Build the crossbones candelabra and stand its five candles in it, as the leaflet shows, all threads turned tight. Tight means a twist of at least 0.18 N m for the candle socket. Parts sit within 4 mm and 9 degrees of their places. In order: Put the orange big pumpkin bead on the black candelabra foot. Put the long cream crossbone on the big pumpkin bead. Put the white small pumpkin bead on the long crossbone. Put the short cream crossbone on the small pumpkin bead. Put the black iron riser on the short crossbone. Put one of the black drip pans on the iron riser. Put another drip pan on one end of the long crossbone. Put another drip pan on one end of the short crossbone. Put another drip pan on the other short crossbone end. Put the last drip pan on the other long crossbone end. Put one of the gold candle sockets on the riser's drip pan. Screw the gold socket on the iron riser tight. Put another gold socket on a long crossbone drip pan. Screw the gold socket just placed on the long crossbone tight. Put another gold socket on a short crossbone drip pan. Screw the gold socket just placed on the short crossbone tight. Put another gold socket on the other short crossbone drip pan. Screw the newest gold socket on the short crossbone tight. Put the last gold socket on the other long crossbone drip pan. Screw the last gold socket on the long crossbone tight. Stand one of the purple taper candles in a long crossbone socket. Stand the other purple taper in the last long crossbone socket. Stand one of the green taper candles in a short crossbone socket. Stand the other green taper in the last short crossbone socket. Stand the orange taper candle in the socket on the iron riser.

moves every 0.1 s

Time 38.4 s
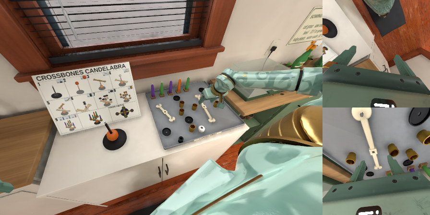C547 R566627374493594533402500480063e616547308 L413579250500600500455500411110e374539190 E463548

R507502503
R505501501500501499500
hold
R500500500
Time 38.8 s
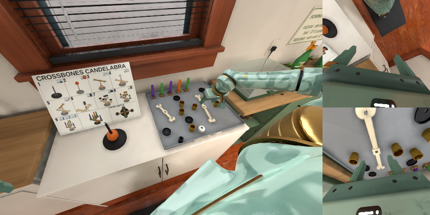C547 R569628375494594533402500482063e616547308 L413580250500600500455500411110e374539190 E463548

hold
hold
hold
R499506500500500501481
R498513501
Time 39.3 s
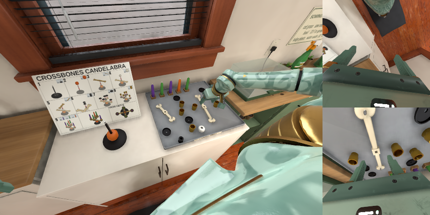C547 R568629375494594533402500482049e616547308 L413580250500600500455500411110e374539191 E463548

R498518501500501500500
R498520500
R499516500
R500511500
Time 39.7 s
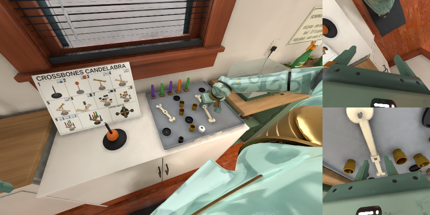C547 R567637375494594533401500483044e613547313 L413580250500600500455500411110e374539190 E463548

R500507499
R500504499
R500502500
R500500500500500501500
